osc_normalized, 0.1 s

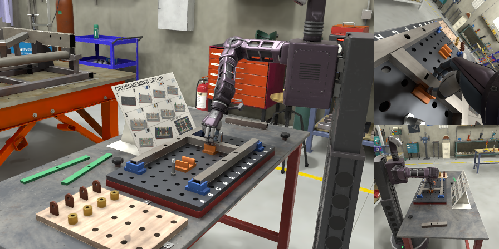R 368 57 63, 3 -1 -100, 24 97 -1, 24, tips 13 20 104, 20 57 105, 5 57 105, -8 36 47, -18 35 43. Base. Camera 43 1466 588, 28 -91 -31, -95 -30 3

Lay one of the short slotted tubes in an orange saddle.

[0.001, 0.000, -0.002, 0.000, 0.000, 0.000, 0.74, -0.009, -0.114, 0.035, 0.011, 0.047, 0.013, 0.003, 0.066, 0.026, 0.000, 0.000, 0.000, 0.000, 0.000, 0.000, 0.000, 0.000, 0.000]
